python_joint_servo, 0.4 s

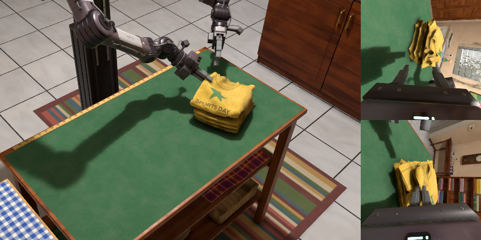R joints 55 11 -124 84 31 -48 -9, 468 106 106, 74 44 -50, 47 19 86, 5. L joints -19 11 30 89 -74 -6 -97, 397 237 103, 59 -66 -47, 31 -35 88, 61. Torso joints 884. Base. Camera 1280 -913 1121, -49 53 -69, 70 72 6
right.servo_j([0.966, 0.200, -2.161, 1.474, 0.541, -0.834, -0.161])
right.gripper.move(0.005)
left.servo_j([-0.334, 0.187, 0.523, 1.554, -1.294, -0.107, -1.698])
left.gripper.move(0.061)
torso.move(0.884)
base.move(0.000, 0.000, 0.000)

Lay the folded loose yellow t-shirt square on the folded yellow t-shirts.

right.servo_j([0.954, 0.185, -2.204, 1.442, 0.616, -0.810, -0.178])
right.gripper.move(0.000)
